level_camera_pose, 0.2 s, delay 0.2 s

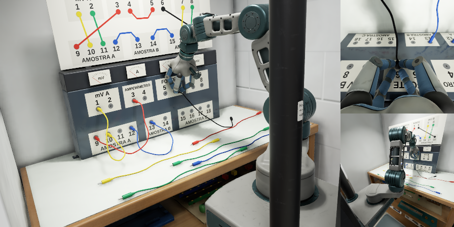R 8 235 1196, -27 84 47, -91 -38 15, 18, tips 0 -19 158, 19 0 158, 0 17 157, -18 0 157. Base. Camera 441, -3 28 96, 99 10 0
R502559549473584547409462515018t500500500i500500500m500500500r500500500 B500500500

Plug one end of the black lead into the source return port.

R507556546474584548409462518025m500507503r494500502
